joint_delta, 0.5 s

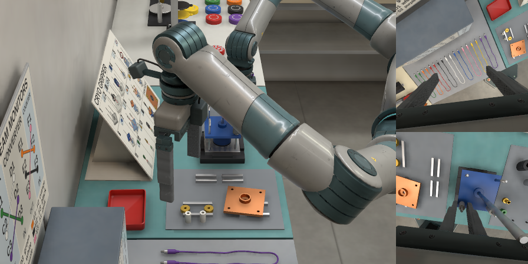R joints 111 23 -111 113 -77 71 64, 519 -58 896, 0 1 -100, 36 -93 -1, 25. L joints 162 64 -134 87 -65 116 -163, 451 560 1212, 0 0 -100, 0 -100 0, 128. Torso joints 609. Base. Camera 105 1450 1979, 27 -77 -58, -94 -34 1

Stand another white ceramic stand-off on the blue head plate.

R512503512496519512492499 B500500500
